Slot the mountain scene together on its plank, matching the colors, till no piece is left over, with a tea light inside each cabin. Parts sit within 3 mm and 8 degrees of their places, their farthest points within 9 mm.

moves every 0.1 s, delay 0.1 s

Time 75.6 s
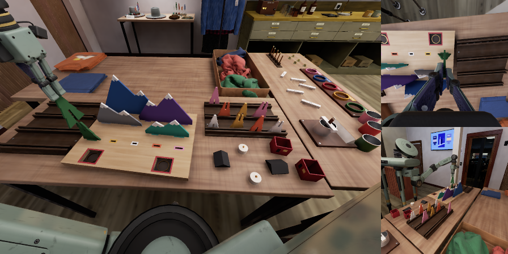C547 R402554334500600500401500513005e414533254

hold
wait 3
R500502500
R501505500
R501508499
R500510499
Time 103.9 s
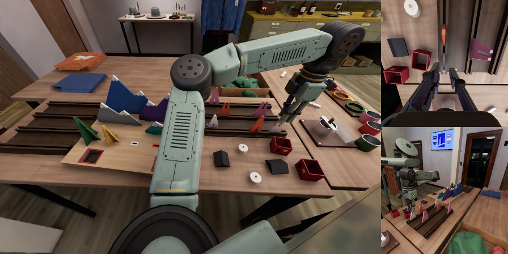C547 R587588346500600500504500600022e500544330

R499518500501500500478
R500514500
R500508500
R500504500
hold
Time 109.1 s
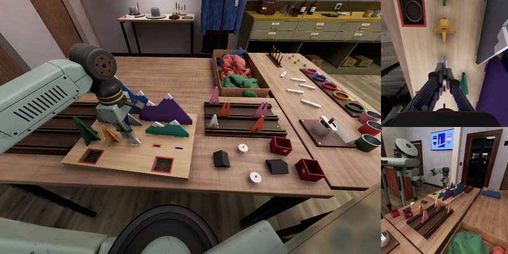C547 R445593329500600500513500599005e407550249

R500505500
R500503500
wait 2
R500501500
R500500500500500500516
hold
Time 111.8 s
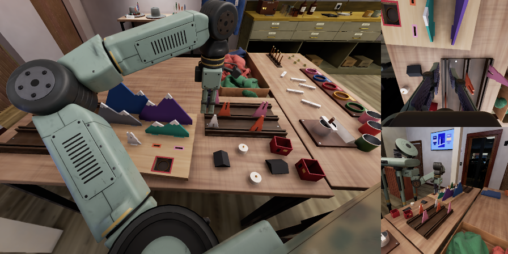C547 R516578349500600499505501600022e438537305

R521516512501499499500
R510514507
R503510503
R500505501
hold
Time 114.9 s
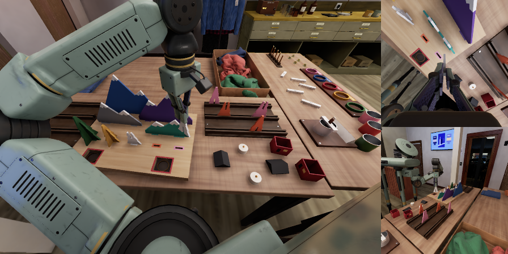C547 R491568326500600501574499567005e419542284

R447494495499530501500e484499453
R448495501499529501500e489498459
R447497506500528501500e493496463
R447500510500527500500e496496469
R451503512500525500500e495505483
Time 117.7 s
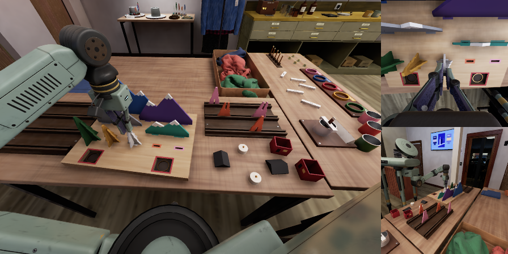C547 R445586329500600500599500487005e406553253

R500507500
R500505500
R500503500
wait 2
R500501500
R500499500
hold
R500499500500500500516
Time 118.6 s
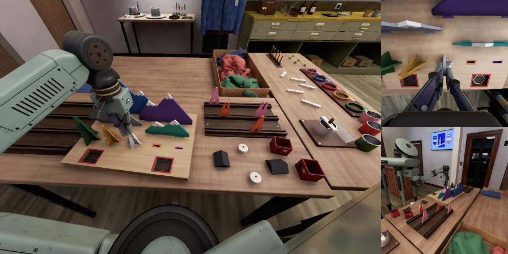C547 R445587329500600500599500487005e406553253

hold
hold
hold
hold
hold
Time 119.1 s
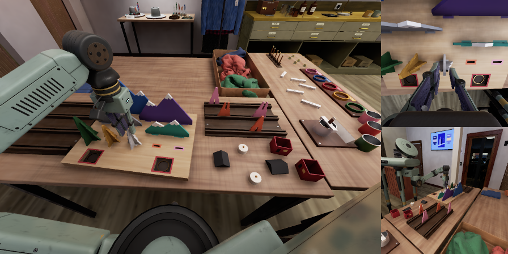C547 R445587329500600500599500487022e406553253

R500498501
R503490502500498500500e503490502
R510481504500495500500e506482506
R525477510500488500500e511474517
R538480516500480500500e516469526
R547484521500476500500e520466531
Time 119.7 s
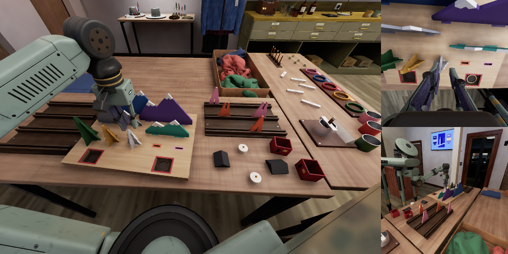C547 R450580332500600500600500496022e408546257

R549489521500475500500e522471533
R550492522500474500500e521483540
R551494522501474500500e520494545
R551495522501473499500e520504550
R551497522501473499500e523502547
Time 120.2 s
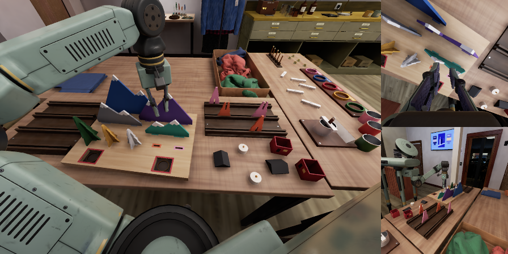C547 R477574343499600499591501542022e420534277

R551498523500473499500e528499545
R552499523500473500500e532499543
R551500522501474500500e534505542
R550501521501474500500e536501536
R550502522501473499500e539501534
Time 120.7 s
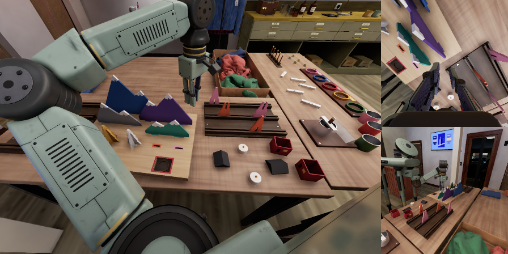C547 R507573356500600499556501583022e440534306

R551504522501473499500e540504533
R549508522501475500500
R546511521501476500500
R536514516501481499500e530508519
R525516511501487499500e518517517
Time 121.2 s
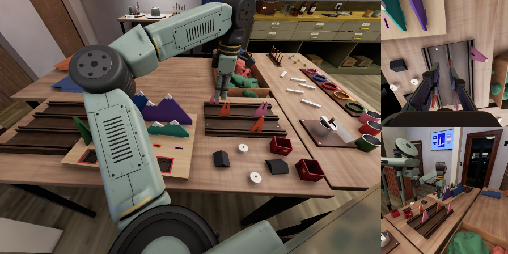C547 R531576367499600499517501599022e458535318

R512514506501493500500e508515511
R504509503501497500500e501507504
R500505501
R499502500500500499500
hold
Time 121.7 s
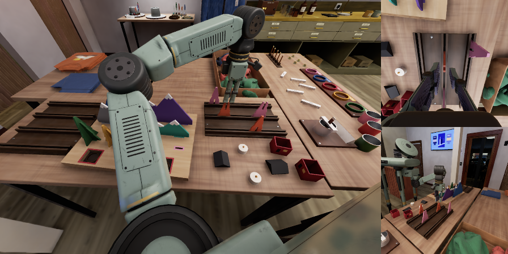C547 R538582370500600500503500600022e464540323

hold
hold
R500509500
R501517500
R501520500
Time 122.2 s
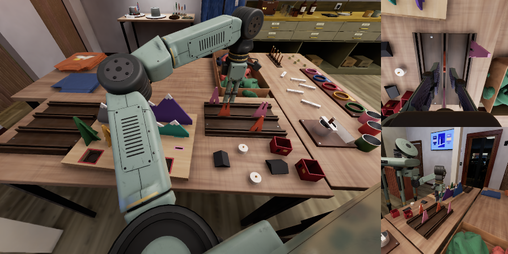C547 R538584370500600500504500600022e462542324

R500517500500501500478
R499513499
R500509500500500500500
hold
R500501500
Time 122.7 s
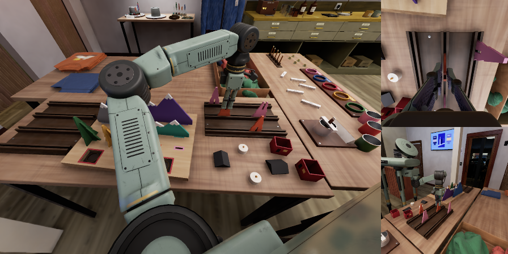C547 R538591370500600500504500600005e461545324

hold
hold
R500491500
R499480497
R495473487
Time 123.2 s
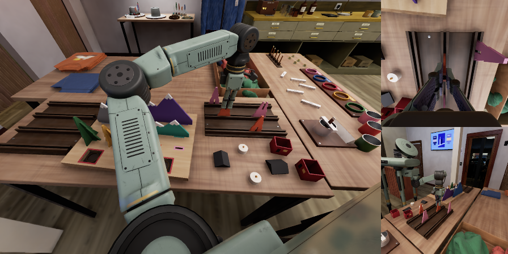C547 R538589370500600500504500600005e462543323

R489473474
R483479464500501500500
R478487458
R472492456499501500500
R468494457499502501500
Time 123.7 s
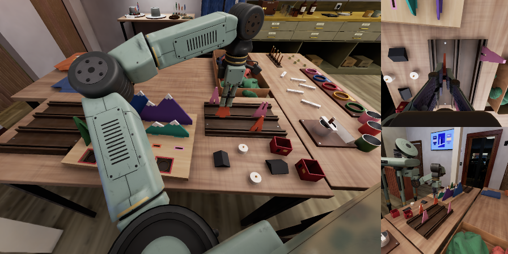C547 R531578355500600501505499600005e452537316

R464496460
R461498463498501500500
R456500468498502500500
R453500473
R451501478
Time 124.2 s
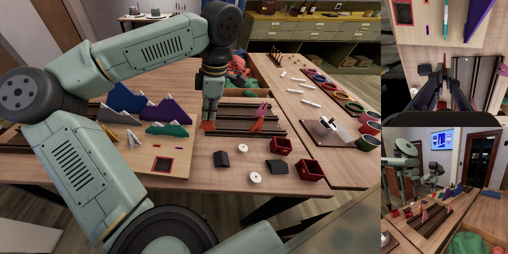C547 R512576335500600501508499600005e431539300

R449502483499501500500
R447504488499502501500e470508453
R447506493499502501500e476498447
R448509497e480500449
R453512500500501500500e485504458
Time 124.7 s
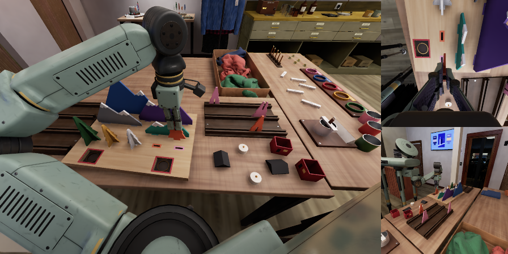C547 R482578326500600500511500599005e412545272

R463515502e490501466
R476514502e494503480
R487512502e497504491
R495509501
R499505500
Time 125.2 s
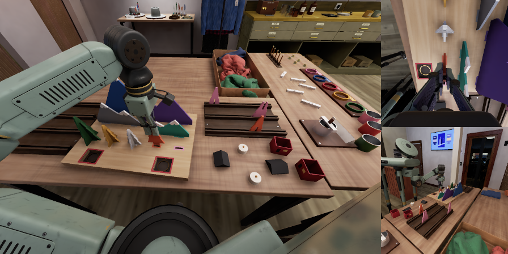C547 R467585327500600500512500599005e409547262

hold
R500500500500501500500
hold
hold
R500502500
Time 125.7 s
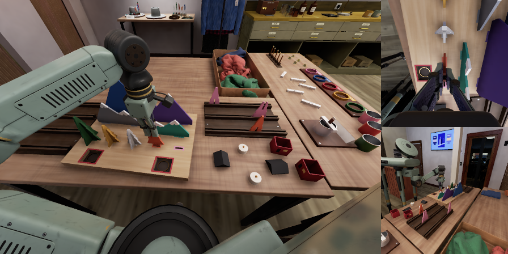C547 R467586327500600500513500599005e409548262

R500504500
R500505499
R500506499
R500506500
R500506501500501500500
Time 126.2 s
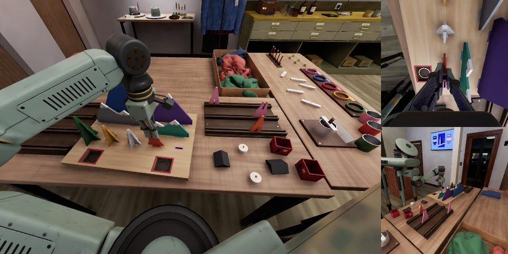C547 R467588326500600500513500599005e408549261

R500506500
R500506500
hold
hold
R500501500
R500500500500500500516
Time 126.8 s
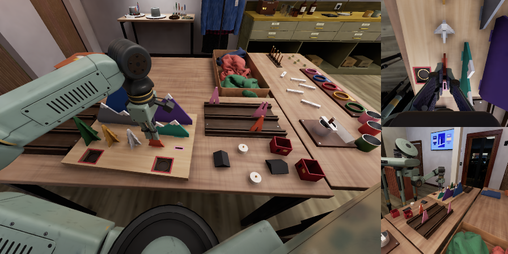C547 R467590327500600500514500599005e408550262

hold
hold
hold
hold
hold
hold
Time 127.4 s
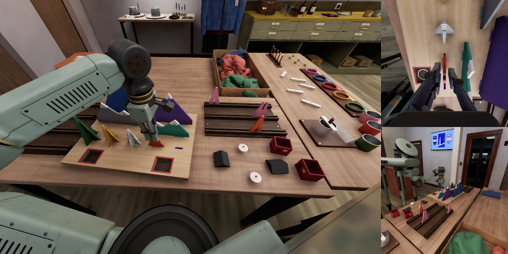C547 R467590327500600500514500599021e408550261

hold
R500498500
R503488500
R509478500
R524474500500499500500
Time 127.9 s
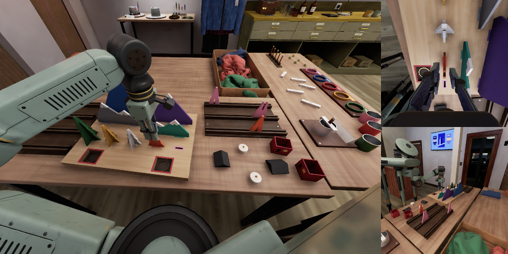C547 R469585327500600500514500599022e409547263

R539474500
R550479501500499500500
R554486502500498500500
R557491503e526485543
R557494505500499499500e527498552
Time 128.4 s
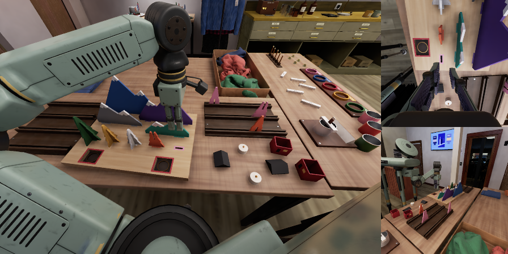C547 R491576327499600500511500599022e418535275

R556495507500498499500e531502554
R555496508e536504553
R555498509e540502547
R557499511501499499500e544504546
R555499513501498499500e546501538
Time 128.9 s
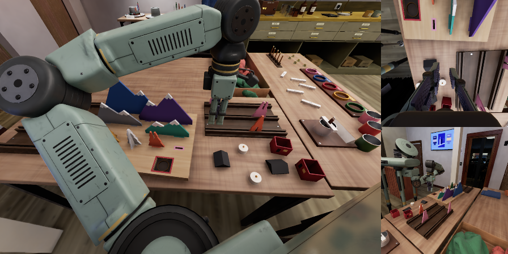C547 R522573331499600499509501600022e437534302

R555499515500498499500e548497531
R553500517e550505531
R554501518501499499500e552508529
R552505520
R550507521501498500500
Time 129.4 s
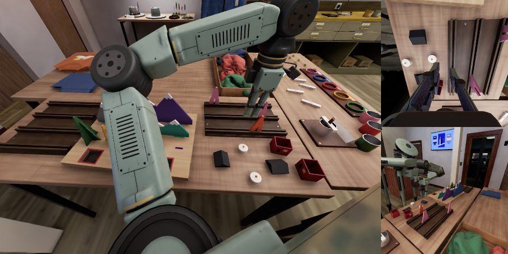C547 R551573340500600499506501600022e464536321

R540510517
R527513513
R513512508
R505510504
R501506501
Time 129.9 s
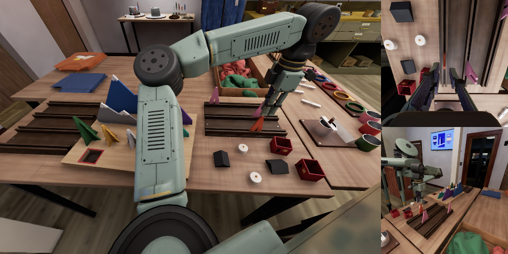C547 R567579346499600500504500600022e482537326

R500502501500500499500
R499500501
hold
hold
hold
R499507499500499500500
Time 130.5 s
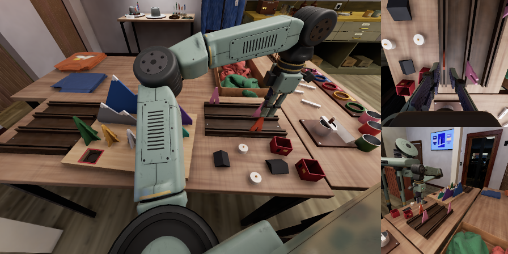C547 R567580347500600500505500600022e482538327

R498514498500497500500
R498516499
R500513499500499500478
R500510499
R500507500
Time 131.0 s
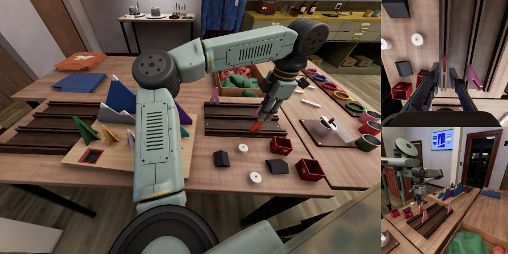C547 R567586346500600500502500600020e480541328

hold
R500501500
hold
hold
hold
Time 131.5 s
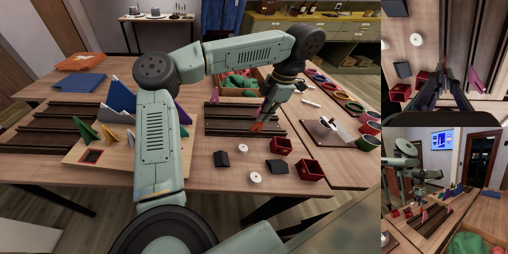C547 R567587346500600500502500600005e480541328

hold
R500489500
R498478499500501500500
R488470497500506500500
R475468495500512500500
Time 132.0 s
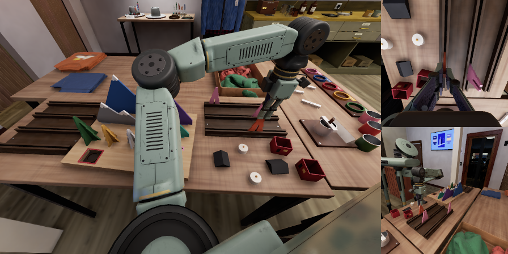C547 R566581346500600500503500600005e479538326

R463471494500518500500
R456476492500522500500
R452481491500523501500
R450484490499524501500
R449485490499525501500
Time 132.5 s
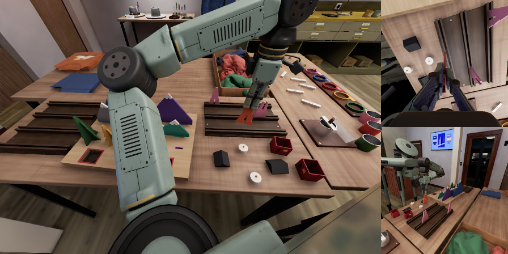C547 R544568342501600501539499592005e459538321

R447486491499525501500e459503480
R447488490500525501500e458495472
R448490490500525501500e460495469
R448491490499526501500e462497467
R447492490499526501500e463499465
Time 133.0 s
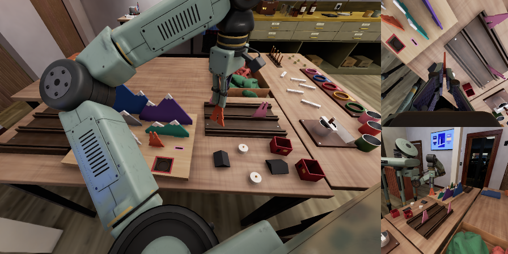C547 R516561336501600501576499565005e437539306

R447493490500526501500e465497460
R447494490500526501500e468494455
R447495490499525501500e471494452
R448497490499525501500e475495452
R449500491500525501500e478498453
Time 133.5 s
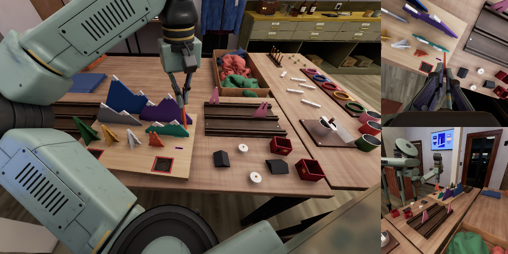C547 R490558331500600500596499526005e423537287

R452503491500524500500e481505460
R461507493499519500500e485508469
R475510495500513501500e491505478
R487511498500507501500e495503487
R494509499500503501500
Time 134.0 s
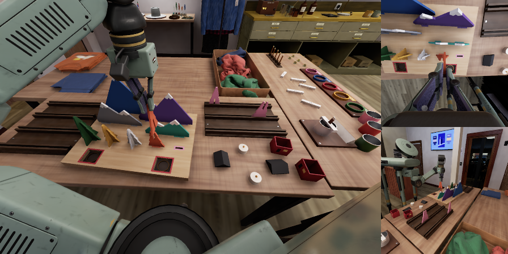C547 R468560327500600500599500488005e413540266

hold
hold
R501500500
hold
hold
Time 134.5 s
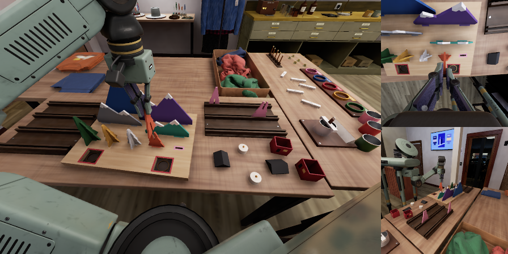C547 R467562327500600500599500487005e413540266

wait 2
R500502500
R500505501
R500509501
R500512500
R500518500
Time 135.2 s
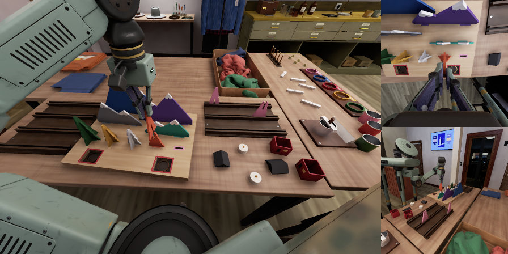C547 R467566327499600500599501487005e412542266

R500523500e494511496
R500525500e496504491
R500525500e498498487
R500523500e498500490
R500520500e497505495
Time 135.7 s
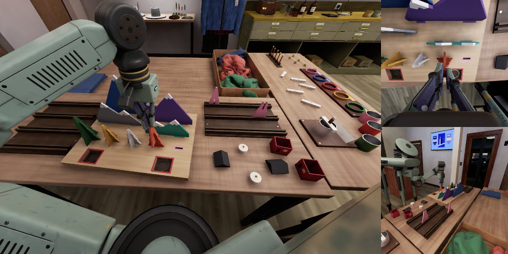C547 R467578327499600500599501487005e410544262

R500515500
R500511500
R500507500
R500506500
hold
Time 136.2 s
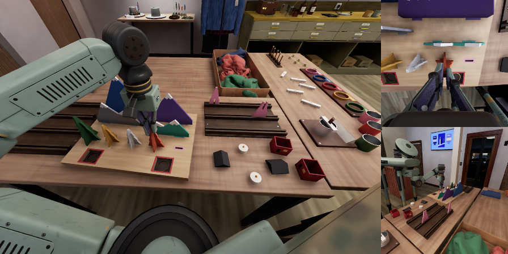C547 R467583327500600500599500487005e409546262

hold
R500501501
R500499501
hold
R500499500500500500516
hold
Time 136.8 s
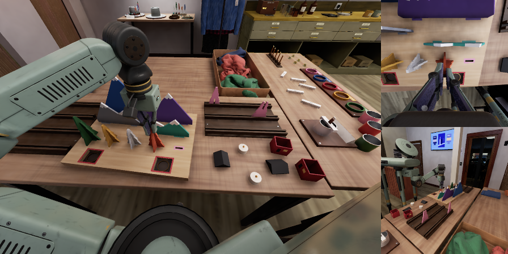C547 R467583327500600500599500487005e409546262

hold
hold
hold
hold
R500498500
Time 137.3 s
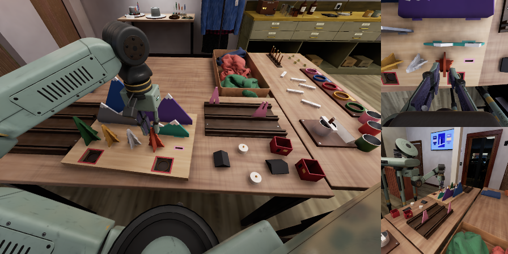C547 R467583327500600500599500487022e409546262

R502490501
R506482502500498500500
R520479507500491500500
R535481513500485500500e520468521
R545485517500481500500e524472532
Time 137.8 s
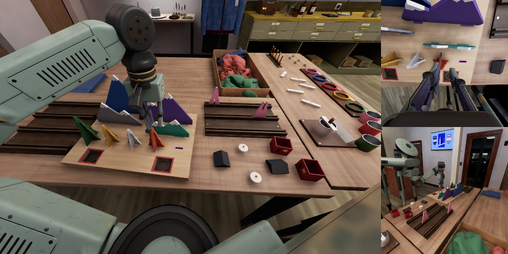C547 R476574330500600500600500499022e415537268

R548490518500479500500e521491545
R550494519500479499500e523498550
R551496519501478499500e527498548
R549497518501478500500e529500545
R549498518501479500500e532501543
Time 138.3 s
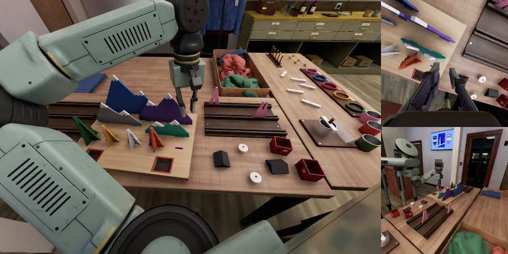C547 R502571340500600500593500538022e429533293

R550499518500478499500e536503543
R549500518500478499500e537500536
R549500519501479499500e539502534
R550500519501479500500e542501531
R551501519501478500500e545505531
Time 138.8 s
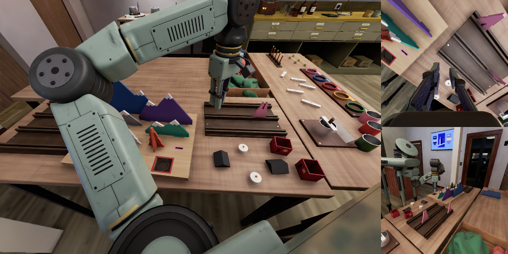C547 R529570350500600499571501571022e451534313

R550501519501478499500e545503525
R550502519501478499500e547499519
R548503519501478500500e547495513
R549504519501479500500
R548505519501479499500
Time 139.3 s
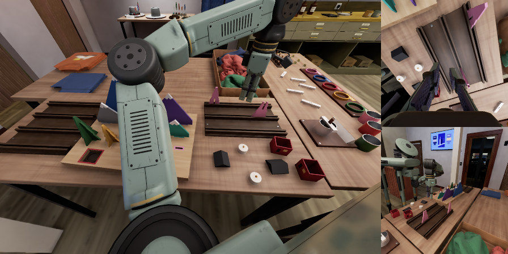C547 R556571360499600499536501593022e478533323

R547508518501479499500
R545511518501480499500
R534514514501485500500
R523515510501490500500
R511513506501495499500
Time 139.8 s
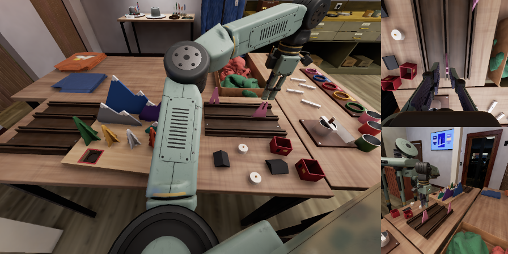C547 R577577367499600499506501600022e499536326

R504509503501498499500
R500505501
hold
hold
hold
hold
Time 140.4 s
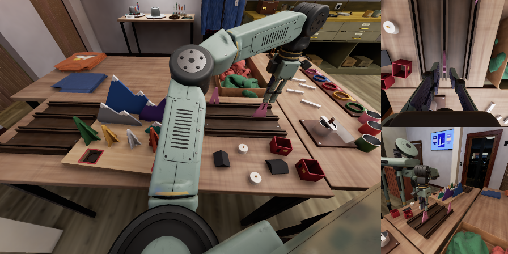C547 R578580368500600500505500600022e500538327

R501508500500499500500
R501517500
R500520500
R500518500500500500478
R500513500
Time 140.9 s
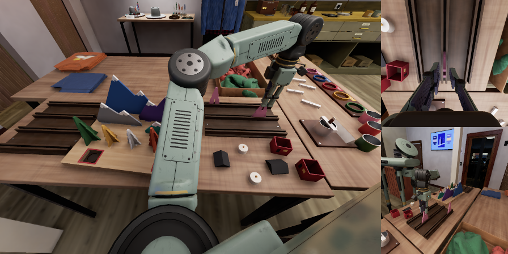C547 R578586368500600500504500600022e498540328

R500508500
R500503500
hold
hold
hold
